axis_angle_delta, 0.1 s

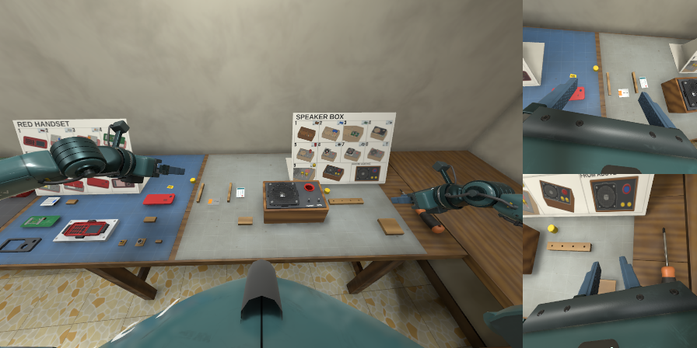R 493 -480 92, 58 18 -80, 28 -96 -1, 34. L 509 297 217, 68 -19 -71, -25 -97 3, 110. Base. Head 0 43. Camera 112 0 565, 73 0 -68, 0 -100 0

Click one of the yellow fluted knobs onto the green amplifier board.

right position: 2.0 5.2 -0.3; rotation: 0.14 -0.27 0.95 3.7
left position: 0.0 0.0 0.0
